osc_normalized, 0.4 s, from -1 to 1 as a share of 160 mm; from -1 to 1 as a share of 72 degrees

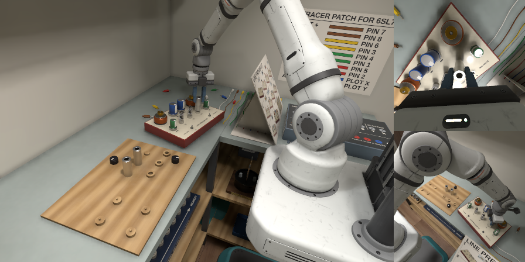R 501 -352 113, 0 0 -100, -80 -60 0, 26. Base. Camera 174 556 537, 29 -80 -52, -93 -37 6

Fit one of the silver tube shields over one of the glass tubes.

[0.007, 0.003, -0.027, 0.000, 0.000, 0.000, 0.70, 0.000, 0.000, 0.000]
